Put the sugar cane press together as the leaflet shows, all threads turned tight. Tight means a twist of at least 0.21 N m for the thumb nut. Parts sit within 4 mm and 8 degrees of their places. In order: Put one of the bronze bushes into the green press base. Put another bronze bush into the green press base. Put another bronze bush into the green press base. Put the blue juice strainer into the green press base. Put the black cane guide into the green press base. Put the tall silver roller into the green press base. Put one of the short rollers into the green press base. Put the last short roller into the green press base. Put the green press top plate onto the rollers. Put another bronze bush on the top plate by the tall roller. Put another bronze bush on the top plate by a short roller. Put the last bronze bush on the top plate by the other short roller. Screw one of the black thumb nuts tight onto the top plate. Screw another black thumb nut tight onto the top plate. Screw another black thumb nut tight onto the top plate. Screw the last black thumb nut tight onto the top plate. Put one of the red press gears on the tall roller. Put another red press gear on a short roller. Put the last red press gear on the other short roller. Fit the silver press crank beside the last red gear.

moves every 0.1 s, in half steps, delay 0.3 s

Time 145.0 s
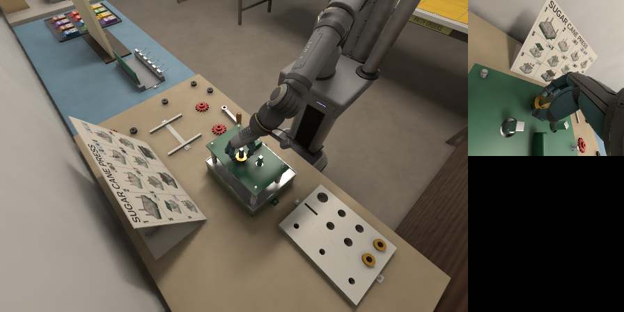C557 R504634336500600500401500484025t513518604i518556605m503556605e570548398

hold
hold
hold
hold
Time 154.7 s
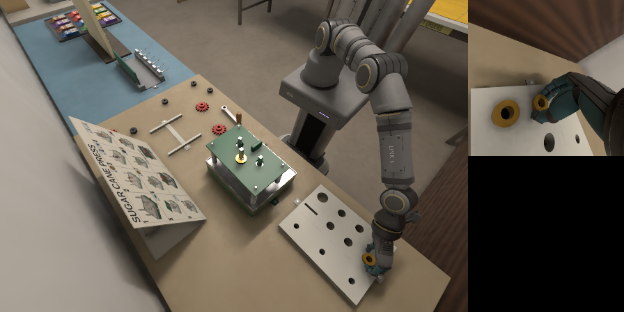C557 R597670271500600500481500402033t513514605i518561606m504558605e590584365

Rt500505499i500496499m500498499
Rt500511497i499493497m500495499
Rt501517496i499490496m500493498
Ri499489496
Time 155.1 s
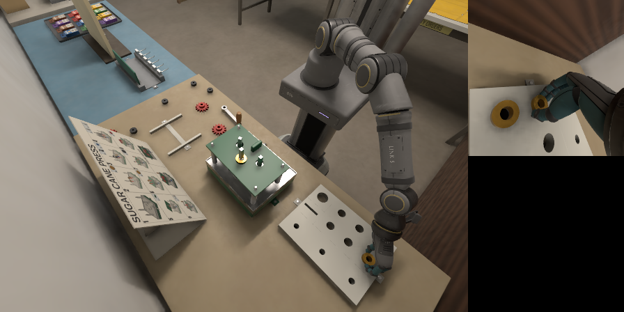C557 R597670271500600500481500402029t513516605i518557607m503557605e590584365

hold
R499498502
R499494502i500490497
R499490502
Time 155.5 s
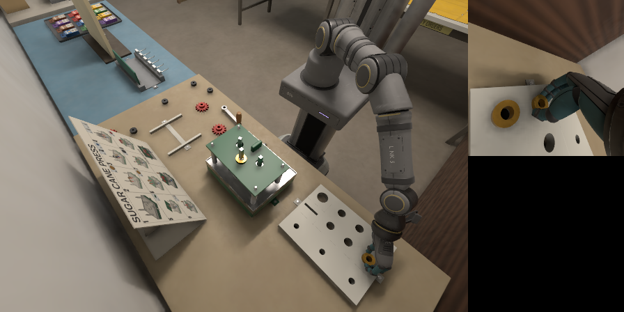C557 R597670271500600500481500402026t514518604i518556605m503556605e590584365

R499482502
R499470502
R497454501t499511498i499493499m500496499
R491432507
R479410515500502500500
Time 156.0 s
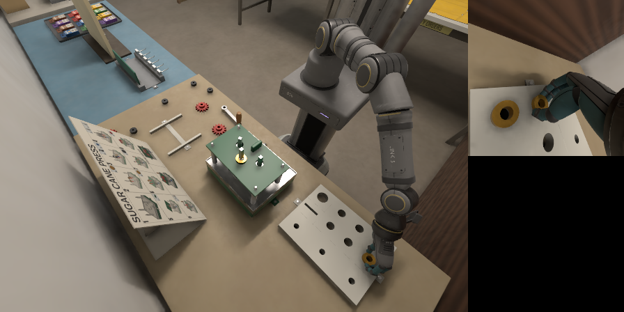C557 R597669271500600500481500402026t514518604i518556605m503556605e590583365

R456396534500506500500t501512498i499492498
R430396556500510500500t501513497i499491497m501495498
R406406576500512500500t501515497i499490497m501494498
R390420589501514498500
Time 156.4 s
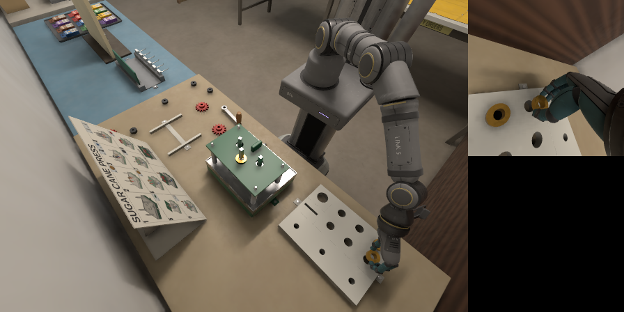C557 R596660272500600500481500402026t512517604i518556606m503556605e589575367

R383430595503514499500t501516496
R378438597503516499500
R378442597502516501500
R378444599502516501500
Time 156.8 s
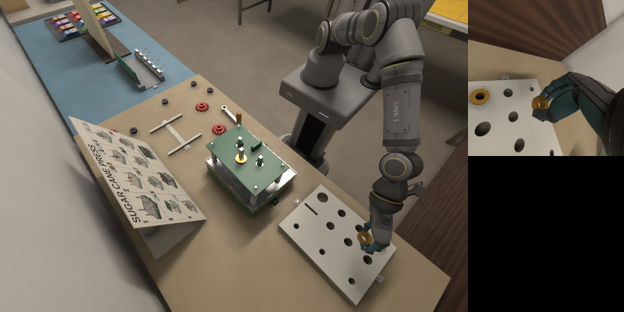C557 R583644282500600499475499403026t512517605i517556605m503556605e584556376

R378448599502516501500
R375450600502516501500
R375452600500516500500
R375454600500516500500
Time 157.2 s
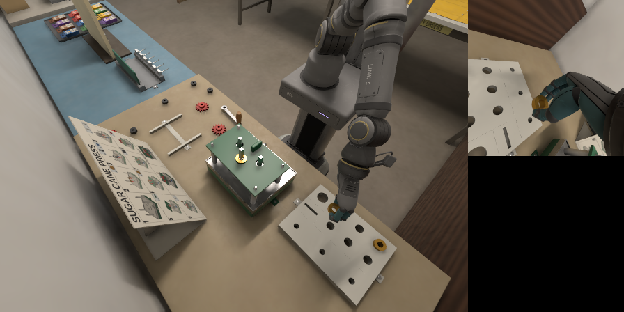C557 R563634298500600500467500406026t512517604i517556605m503556605e577543388

R376456598500516500500
R378460599502516501500
R388472590502514501500
R401486578502512501500
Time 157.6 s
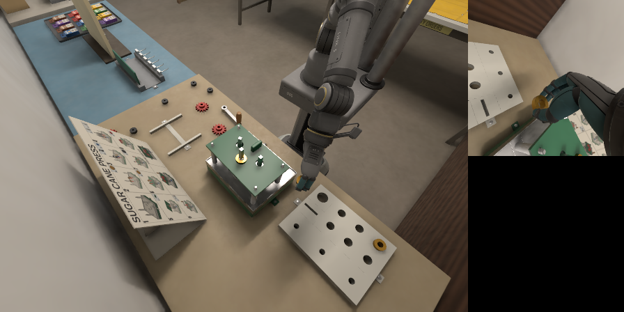C557 R543626314500600499459499409026t512517604i517556605m503556605e570536402

R427506557501508498500
R456522534
R481526516
R494518504
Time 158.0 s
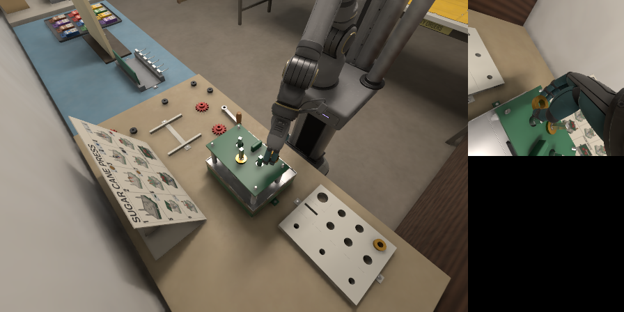C557 R524621329500600500451500413026t512518604i517556605m503556605e566533412

Rt502515497m500494498
hold
hold
R500502500
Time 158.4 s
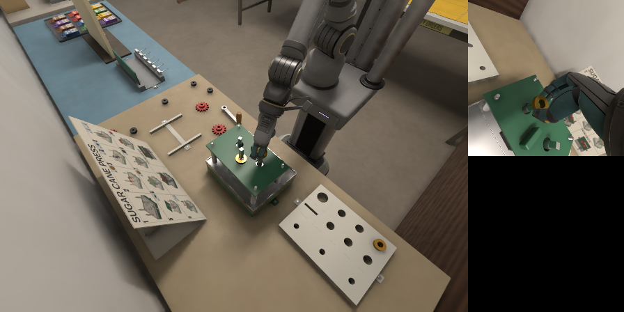C557 R519624333500600500450500414026t512518604i517556605m503556605e563534413

R500506500
R500508500
R498506499
R498506499
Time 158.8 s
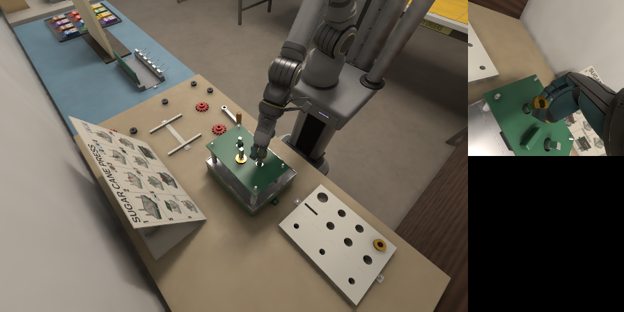C557 R519625333500600500449500414026t513517604i517556605m503555605e563534413

hold
R499504502
hold
hold
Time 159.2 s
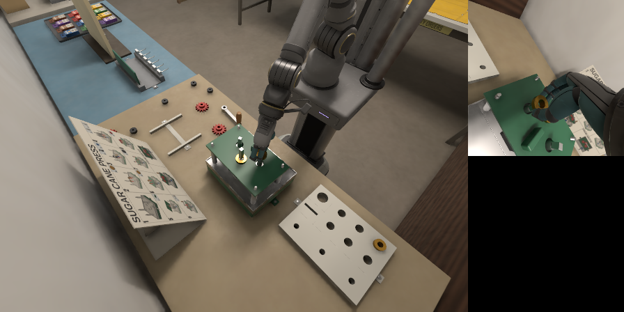C557 R519626333500600500450500414026t513517604i517556605m503555605e563534412

hold
R498512499
R498522499
R498528499
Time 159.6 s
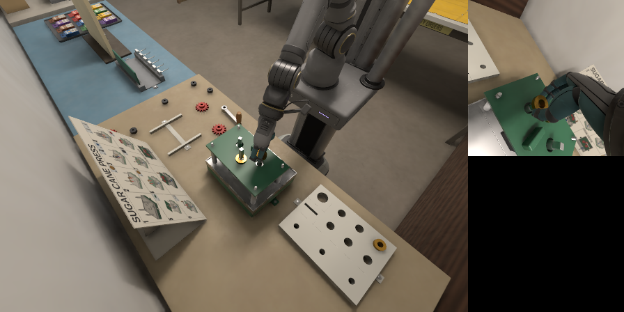C557 R519627333500600500449500414026t513517604i517556605m503555605e562534412

R498522499
R499514502
R499510502
R499508502
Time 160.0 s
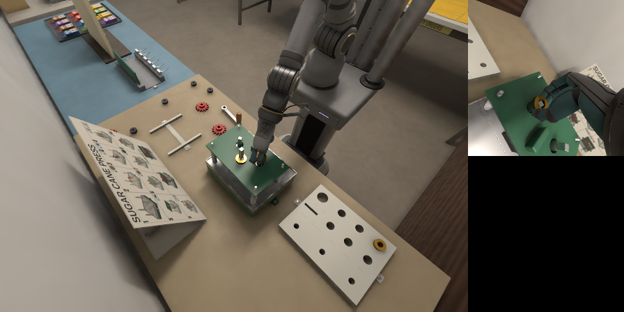C557 R519630333500600500449500414026t513517604i517556605m503555605e561535411

R498508499t500516496i500491497
hold
hold
hold
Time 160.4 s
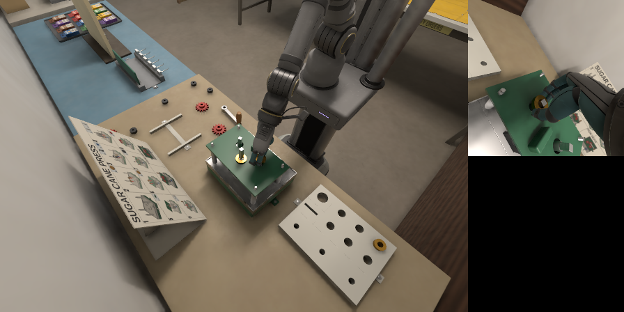C557 R519632333500600500449500414026t513517604i517556605m503555605e561536410

hold
hold
R497504501
R497508501
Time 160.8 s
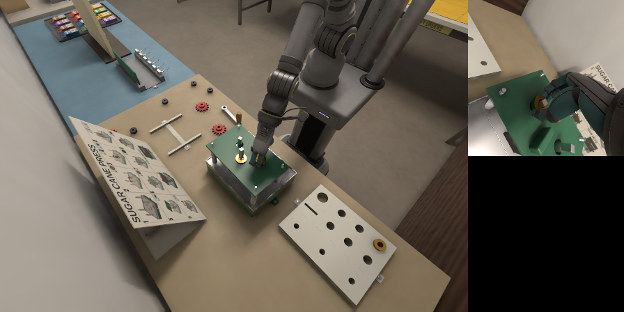C557 R519632333500600500449500414026t513517604i518556605m503555605e560536409

R496510500
R497510501
R497508501
R497506501
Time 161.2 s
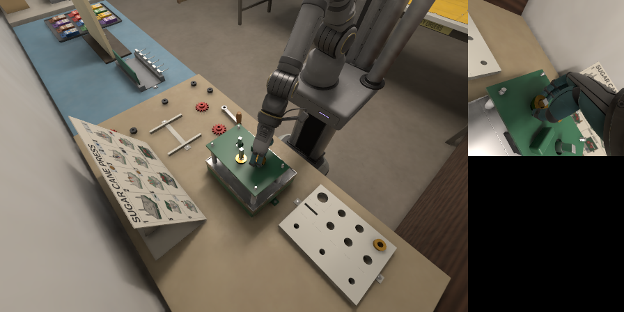C557 R519633333500600500449500414026t513517604i518556605m503555605e560536409

hold
hold
hold
hold
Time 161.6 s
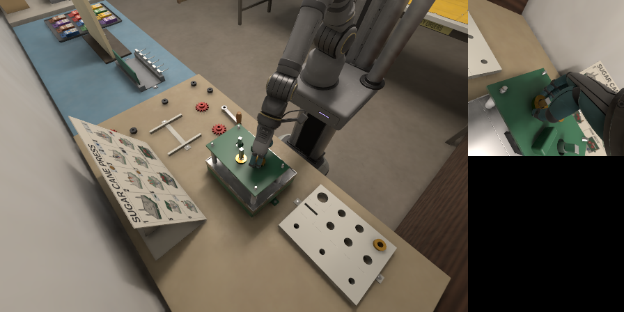C557 R519635333500600500449500414026t513517604i518556605m503555605e560537408

R498502499t500518496i499489497m501493497
R498504499t500523494i499487496m501491496
R499506502t500523493i499486496
R497508501t501524493
R497508501
R497508501
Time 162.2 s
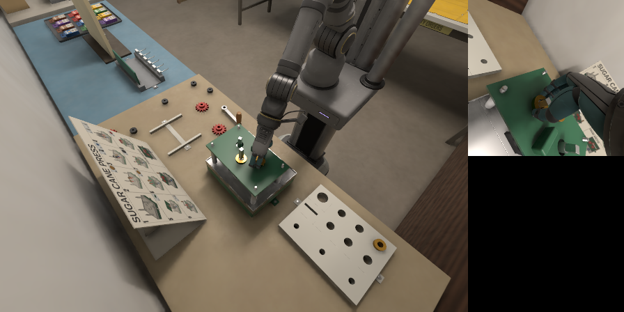C557 R519635333500600500449500414025t513517604i518555605m504555605e559537408

hold
hold
hold
R497502501t500512497i500493498m500496498
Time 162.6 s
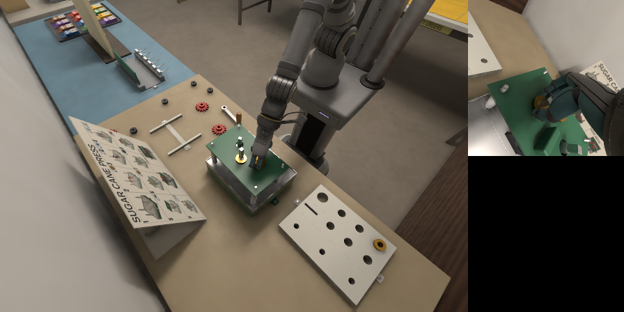C557 R519636333500600500449500414025t513517605i518555605m504555605e559537407

Rt501500500i500499500m500499500
R497500501t500499500i500501500m500501500
R499498502t500499500i500502500m500502500
R499496502t499499500i500503500m500503500
R499494502t499498500i500503500m500503500
R500480500t499493500i499511500m500510501
R503466499t500489500i500515500m500515501
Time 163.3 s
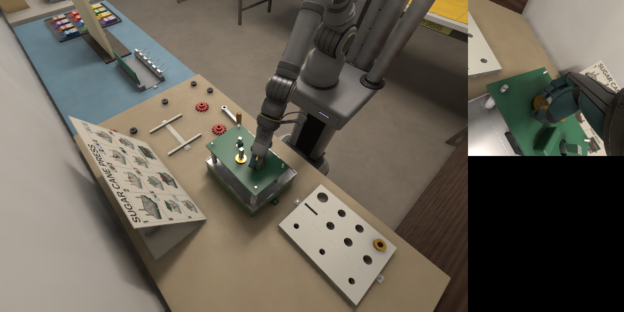C557 R518636333500600500449500414029t513514605i518556605m504556605e559537407

R517456490t500490500i500514500m500515500
R540458477500498500500t500495500
R575474455500496500500
R606494437500494500500
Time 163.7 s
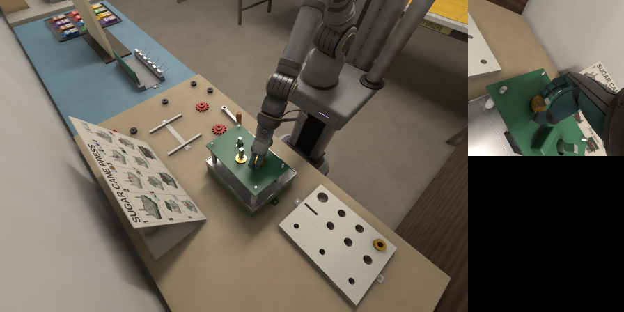C557 R518633333500600500449500414045t513508605i518567606m504566606e560536409

R628512425500494500500
R638520420500492500500
R642524417499492502500e567518441
R644526416499492502500e570524440
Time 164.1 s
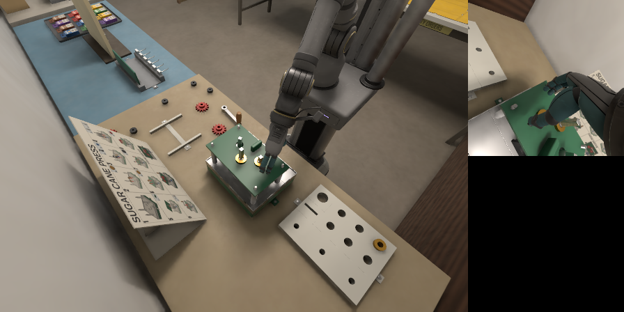C557 R529629327500600500451500413059t512503605i518575606m504575605e567534407

R644530416500492500500e570532440
R644532418498492499500e572538439
R644534418498492499500e572546441
R643536420498492499500
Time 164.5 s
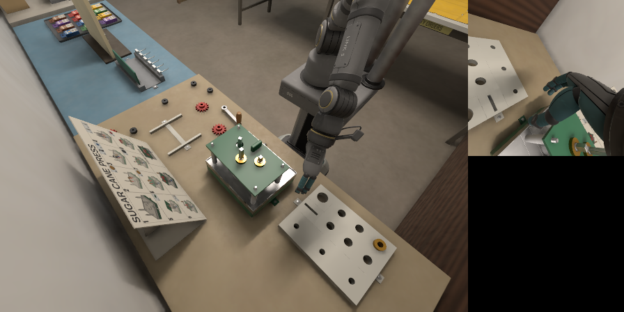C557 R552632314500600501455500411059t512503605i518575606m504575605e578537398

R641540419498492499500
R638544420498492499500
R636554421498492499500
R629564427500492500500
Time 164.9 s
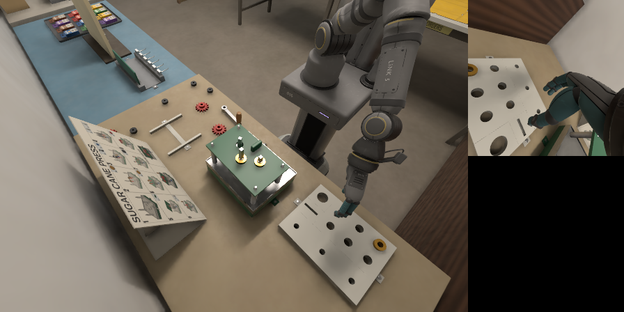C557 R576638300500600500459500409059t512503605i518575606m504575605e590544388

R606578442
R576586457498494499500
R542580476
R515562489498498499500
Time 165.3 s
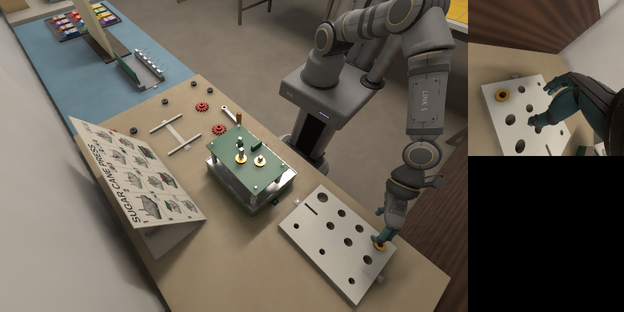C557 R599647287500600500463500407059t512503605i518575606m504575605e600557378

R503536497
hold
hold
hold
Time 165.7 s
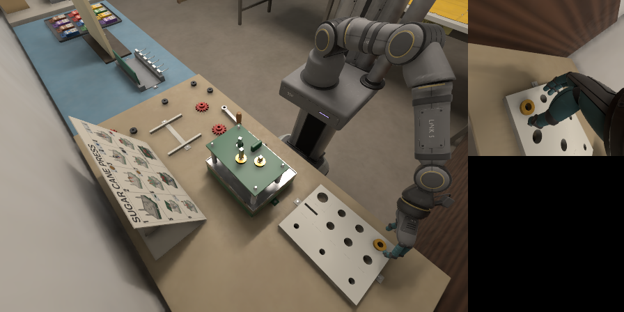C557 R609660282500600500465500406059t512503605i518575606m504575605e605570372

hold
R497508501t500504500i500496500m500495500
R498520499
R498532499i500496500m500495500
R500538500t500503500i500496500m500495500
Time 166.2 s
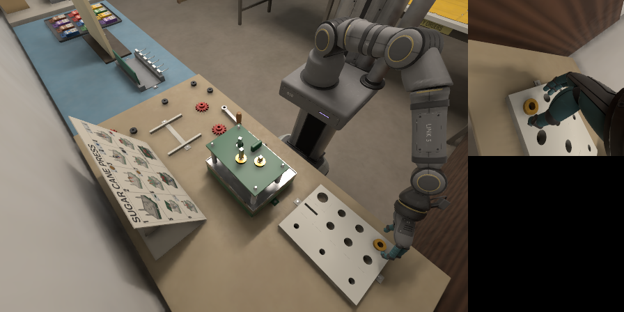C557 R609662281500600500465500406059t512503605i518575606m504575605e605572372

R499536502t500503500i500495500m500495500
R499530502t500504500m500495500
R497518501i500495500m500495500
R497510501t500504500i500495500m500495500
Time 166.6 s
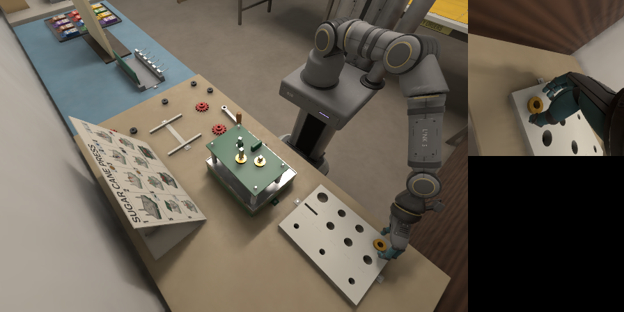C557 R609667281500600500465500406049t513508605i518569606m504568605e606575371

Rt500504500i500494500m500495500
Rt500504500i500494500m500495500
Rt500505500i500494500m500495500
Rt500505500i500494500m500495500
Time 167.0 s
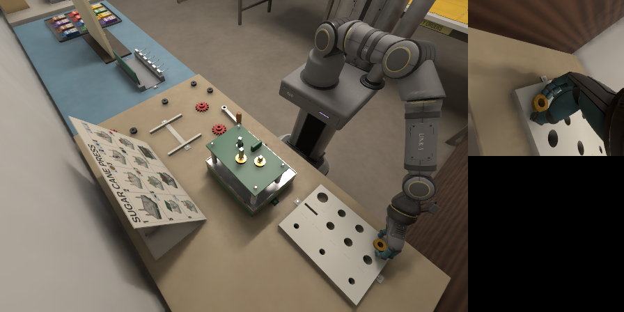C557 R609670281500600500465500406040t513511605i518564606m504562605e606578370

R499502502t500506500i500493500m500495500
Rt500506500i500493500m500501500
R499502502t500502499i500497499m500499499
Rt500507498i500494498m500497499
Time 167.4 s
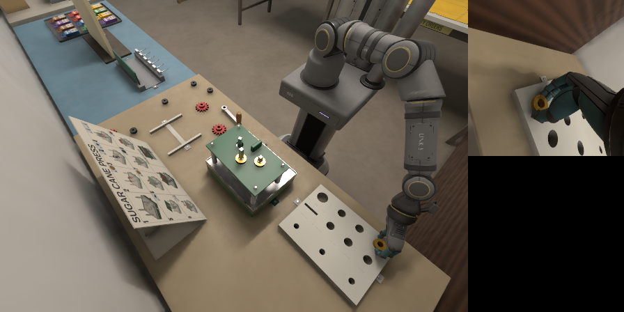C557 R609670281500600500465500406030t513515605i518559606m504557605e606578370

Rt501513497i499490497m500494498
Rt501517496i499488496m500494498
Ri499489497
hold
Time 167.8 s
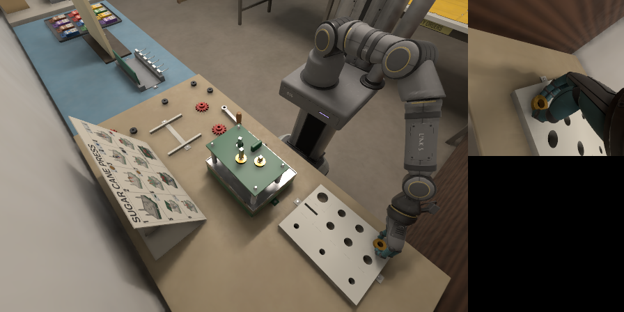C557 R609670281500600500465499406028t512516604i518557606m504556605e606578370

R499498502
R499496502
R499490502
R499484502t501511498i500492498m500496499
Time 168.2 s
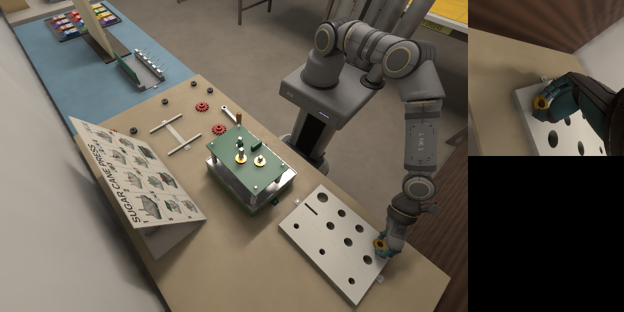C557 R609670281500600500465500406026t513517604i518557605m503556605e606578370

R497470501
R497456503
R491434507500502500500
R476414516500508500500
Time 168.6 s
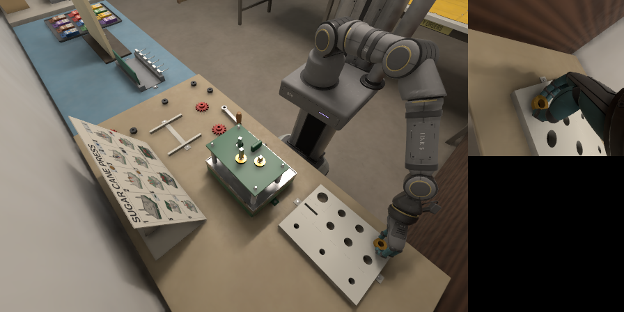C557 R609669281500600500465500406026t513517604i518557605m503556605e606577370

R450402532500516500500
R421404552500526500500t501513497i499491497m501495498
R397414568500534500500t501515497i499490497m501494498
R383426580501538498500i499489497
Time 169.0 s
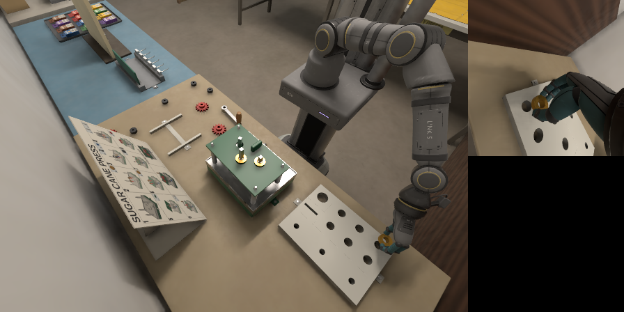C557 R607658282500600500463500407027t513517604i518557605m503556605e605570373

R375436585501542498500
R369444587502544501500
R369448589502544501500
R369452589502544501500
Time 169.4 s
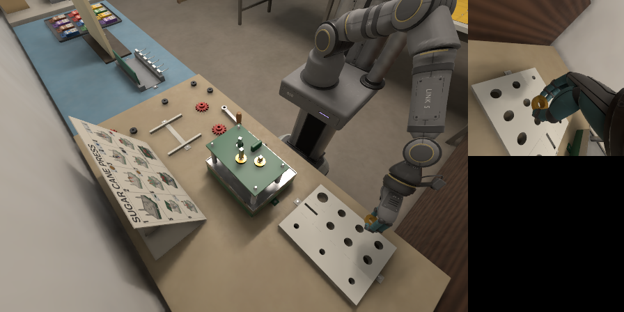C557 R591644293500600499446500416026t513517604i518556605m504555605e603555381

R367454588500544500500
R365456587500544500500
R365458587502544501500
R366458590502544501500
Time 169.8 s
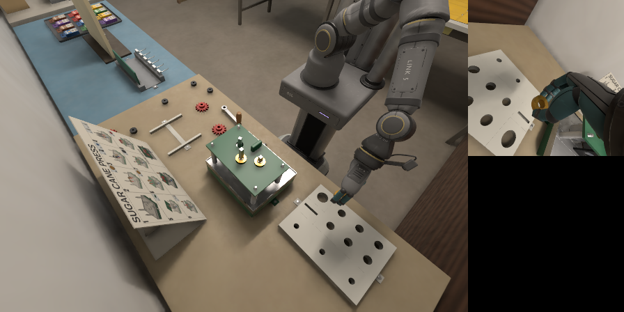C557 R570636307500600500427500431026t513517604i518556605m504555605e599544390

R366460590502544501500
R368462591500544500500
R366464590500544500500
R367464588500544500500
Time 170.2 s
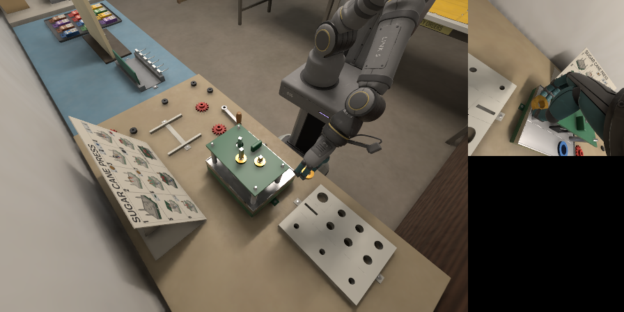C557 R547629322500600500412500452026t513517604i518556605m504555605e593538397

R369468589502544501500
R369472587502544501500
R381484579502540501500
R399498567500534500500
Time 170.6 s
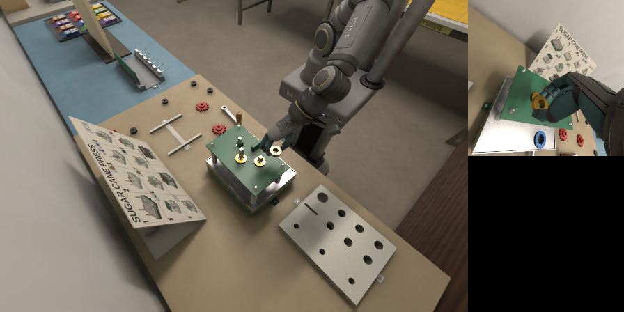C557 R525623336500600500403500475026t513517604i518556605m504555605e587535402

R429516547500524500500
R461528527
R482530512
hold
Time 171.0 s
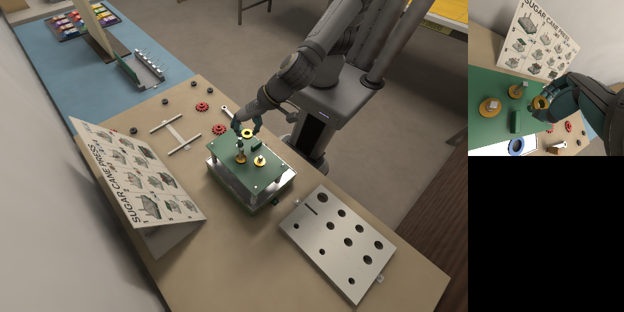C557 R506621349501600500400501497026t513517604i518556605m504555605e581535401

hold
hold
R500500500
hold
